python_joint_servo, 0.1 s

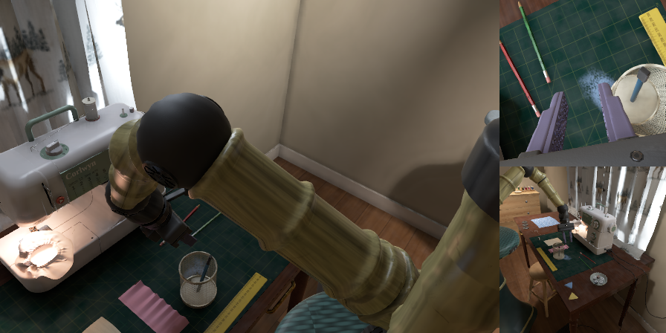R joints -72 51 -26 102 -14 40 121, 418 316 131, 29 -41 -87, -83 -56 -1, 32. Torso joints 684. Camera -165 296 812, 76 -14 -64, -12 -99 7
arm.servo_j([-1.256, 0.891, -0.450, 1.786, -0.237, 0.699, 2.105])
arm.gripper.move(0.032)
torso.move(0.684)

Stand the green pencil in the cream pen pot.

arm.servo_j([-1.238, 1.010, -0.462, 1.666, -0.334, 0.684, 2.083])
